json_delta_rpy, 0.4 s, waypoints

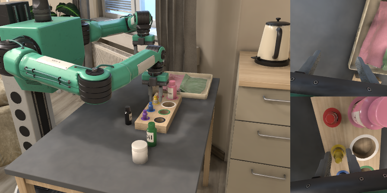R 559 34 857, 0 0 -100, 100 1 0, 33. L 417 313 964, 0 0 -100, 100 0 0, 79. Base. Camera 863 -1016 1355, -29 87 -41, 95 31 -4

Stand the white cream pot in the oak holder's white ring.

{"right": {"position": {"x": 0.1, "y": -0.4, "z": 40.4}, "rotation": {"roll": 0.1, "pitch": 0.0, "yaw": 0.0}}, "left": {"position": {"x": -0.1, "y": 0.1, "z": 0.0}}, "base": {"forward": -0.1, "left": 0.1, "turn_left": 0.0}}
